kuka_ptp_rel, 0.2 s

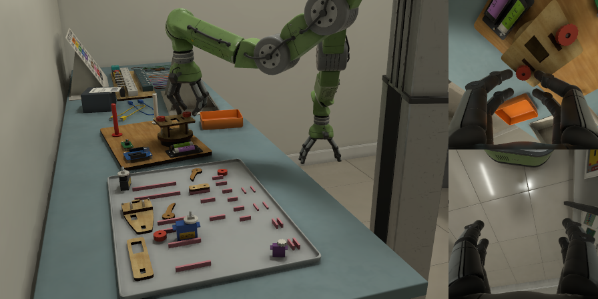R joints 92 -14 25 45 162 66 62, 70 -458 601, 0 0 -100, 99 13 0, 126, tips 18 -74 147, 18 74 147, -18 74 147, -18 -74 147. L joints -27 25 15 68 134 137 -41, 527 -61 929, -3 -9 -100, 95 -32 0, 34, tips 18 25 146, 18 -25 147, -18 -25 146, -18 25 146. Torso joints 789. Base. Camera 314 1284 1314, 8 -93 -36, -100 -7 -3

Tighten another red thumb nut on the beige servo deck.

L: PTP_REL {A1 -0.23, A2 0.88, A3 -2.43, A4 2.13, A5 0.36, A6 -2.34, A7 25.83}
L: GRIP(34.3)
